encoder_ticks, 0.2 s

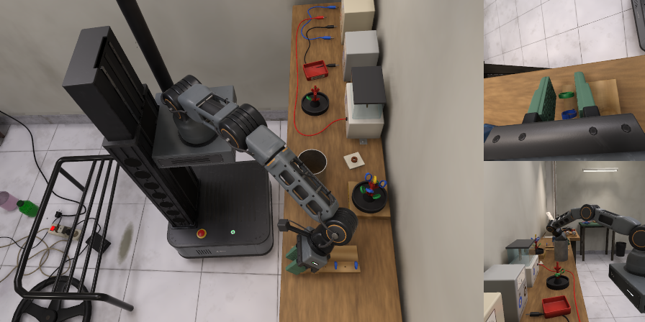R joints 47 63 50 -38 86 -29, 361 -499 42, -63 -23 -74, 4 94 -33, 29. Torso joints 462. Base. Camera 376 -771 1028, -13 52 -84, 99 1 -15
2586,2768,2622,1612,3026,1720,29,462,0,0,2048

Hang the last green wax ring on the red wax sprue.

2586,2768,2622,1612,3027,1720,21,462,0,0,2048
